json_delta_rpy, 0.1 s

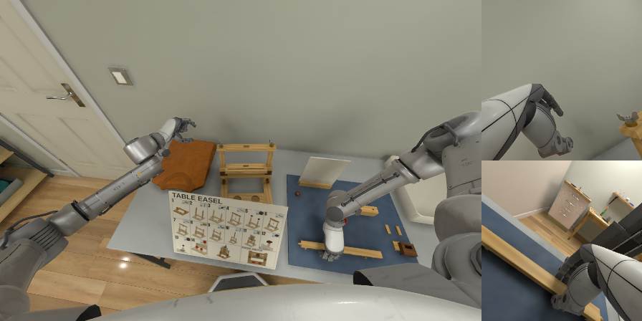R 258 -380 29, 0 0 -100, -97 22 0, 24, tips 14 25 134, 25 66 135, 6 64 136, -11 64 132. L 726 142 293, 41 -56 -72, -75 24 -61, 28, tips 14 -20 134, 16 -82 135, 7 -47 80, -11 -44 71. Base. Camera 131 -8 825, 62 -7 -79, -11 -99 0

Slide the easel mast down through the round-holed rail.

{"right": {"position": {"x": 1.6, "y": 0.5, "z": 7.9}, "rotation": {"roll": 0.2, "pitch": -0.5, "yaw": -0.5}, "grip": 0.07, "thumb": {"thumb_x": 0.5, "thumb_y": 7.3, "thumb_z": -2.4}, "index": {"index_x": -0.5, "index_y": -3.8, "index_z": -1.2}, "middle": {"middle_x": 0.0, "middle_y": -1.7, "middle_z": -0.8}, "ring": {"ring_x": 0.0, "ring_y": -1.8, "ring_z": -0.4}}}
